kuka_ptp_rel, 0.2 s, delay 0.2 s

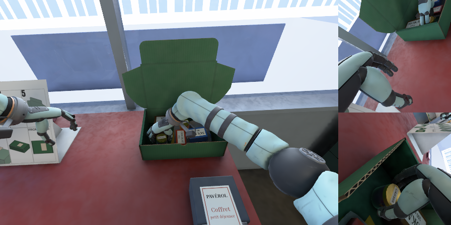R joints 90 16 -56 55 111 -74 -35, 601 112 837, 19 3 -98, -17 99 0, 50, tips 12 8 105, 18 70 105, 3 70 105. L joints 92 115 -76 121 117 -55 23, 475 372 967, 0 0 -100, -94 35 0, 53, tips 13 -7 104, 18 -72 105, 3 -72 105. Torso joints 154. Base. Head 8 24. Camera 217 15 1277, 78 13 -62, 13 -99 -3

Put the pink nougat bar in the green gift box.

R: PTP_REL {A1 1.39, A2 0.87, A3 0.44, A4 1.20, A5 1.05, A6 -1.54, A7 1.97}
